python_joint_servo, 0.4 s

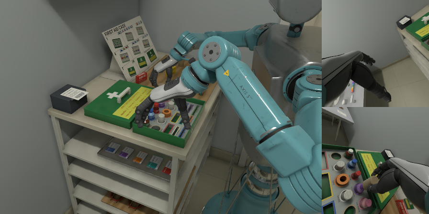R joints 68 48 -61 122 48 -81 50, 493 -165 134, 0 -1 -100, 96 28 0, 27, tips 14 28 126, 23 69 126, 3 71 126. L joints 88 75 -51 127 77 -91 48, 441 321 293, 0 0 -100, -100 0 0, 96, tips 15 12 123, 21 -106 124, 4 -106 125. Torso joints 295. Base. Camera 408 834 680, 7 -83 -55, -99 -11 4
right.servo_j([1.187, 0.834, -1.073, 2.129, 0.830, -1.415, 0.865])
right.gripper.move(0.027)
right.move_thumb(0.014, 0.028, 0.126)
right.move_index(0.023, 0.069, 0.126)
right.move_middle(0.003, 0.071, 0.126)
left.servo_j([1.537, 1.301, -0.894, 2.219, 1.343, -1.595, 0.845])
left.gripper.move(0.096)
left.move_thumb(0.015, 0.012, 0.123)
left.move_index(0.021, -0.106, 0.124)
left.move_middle(0.004, -0.106, 0.125)
torso.move(0.295)
base.move(0.000, 0.000, 0.000)

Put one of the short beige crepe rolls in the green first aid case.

right.servo_j([1.236, 0.535, -1.158, 2.016, 0.756, -1.466, 0.872])
right.gripper.move(0.013)
right.move_thumb(0.015, 0.039, 0.124)
right.move_index(0.022, 0.064, 0.126)
right.move_middle(0.004, 0.066, 0.125)
left.servo_j([1.538, 1.302, -0.893, 2.219, 1.345, -1.595, 0.844])
